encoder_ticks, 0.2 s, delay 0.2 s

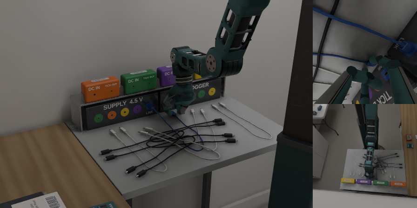R joints 25 15 69 0 -100 1, 450 -175 837, 37 -19 -91, 82 -40 41, 32, tips 0 29 106, 19 11 152, -19 11 153. Torso joints 826. Base. Camera -411 1004 1563, 57 -70 -43, -77 -63 0
2333,2220,2829,2048,915,2063,32,0,29,106,19,11,152,-19,11,153,826,0,0,2048

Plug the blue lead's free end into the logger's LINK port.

2338,2206,2839,2051,943,2050,32,0,29,106,19,11,153,-19,11,153,826,0,0,2048
